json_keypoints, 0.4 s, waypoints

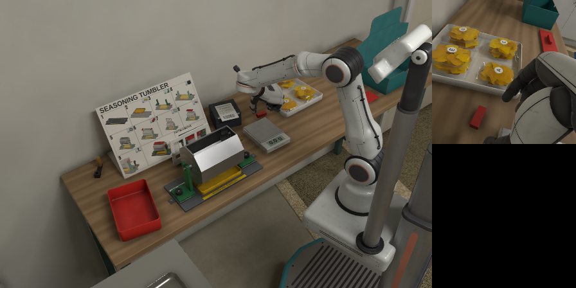R 608 -154 83, 32 -13 -94, -41 -91 -1, 44, tips 22 21 177, 21 111 178, 9 62 106, -14 57 94, -30 55 84. Base. Camera -299 1076 1218, 53 -53 -66, -75 -66 -7
{"arm": {"points": [569.6, -138.2, 196.0, 620.6, -124.7, 83.5, 594.5, -183.4, 83.0], "thumb": [21.8, 20.7, 176.8], "index": [21.4, 110.7, 177.7], "middle": [8.8, 61.8, 105.8], "ring": [-13.8, 56.7, 93.6], "little": [-30.2, 55.2, 84.5]}, "base": [0.0, 0.0, 0.000]}

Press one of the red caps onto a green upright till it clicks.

{"arm": {"points": [569.3, -138.8, 192.0, 620.5, -127.3, 79.5, 594.2, -185.2, 79.5], "thumb": [20.8, 22.8, 176.8], "index": [21.0, 112.1, 177.8], "middle": [8.4, 61.9, 105.8], "ring": [-13.9, 56.4, 94.0], "little": [-30.3, 55.0, 84.2]}, "base": [0.0, 0.1, 0.000]}
